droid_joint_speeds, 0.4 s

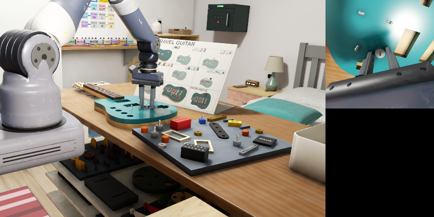R joints -17 50 82 -1 48 166, 529 135 54, 0 0 -100, -52 85 0, 31. Torso joints 526. Base. Camera -177 -810 354, 62 74 -26, 78 -63 4

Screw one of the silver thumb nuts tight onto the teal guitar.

[0.00, -0.01, 0.02, 0.00, -0.03, -1.52, 0.72, 0.000, 0.000, 0.000, 0.000]
